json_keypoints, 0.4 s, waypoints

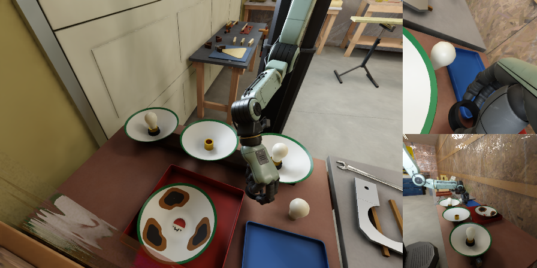R 667 -47 913, 11 -8 -99, 71 71 3, 45, tips 20 24 148, 31 88 150, 8 88 150, -13 50 69. Base. Camera 1023 -114 1460, -69 -23 -69, -32 95 -1
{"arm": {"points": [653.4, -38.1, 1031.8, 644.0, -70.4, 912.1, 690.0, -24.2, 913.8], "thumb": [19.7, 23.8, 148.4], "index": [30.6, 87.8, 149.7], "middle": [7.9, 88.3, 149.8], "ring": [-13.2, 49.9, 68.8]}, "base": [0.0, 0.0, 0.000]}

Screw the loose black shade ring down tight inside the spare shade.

{"arm": {"points": [576.7, -111.6, 1078.6, 604.3, -145.5, 964.0, 625.0, -99.8, 966.5], "thumb": [21.4, 50.8, 141.7], "index": [28.9, 73.7, 146.9], "middle": [8.1, 73.9, 145.7], "ring": [-14.2, 52.1, 67.4]}}
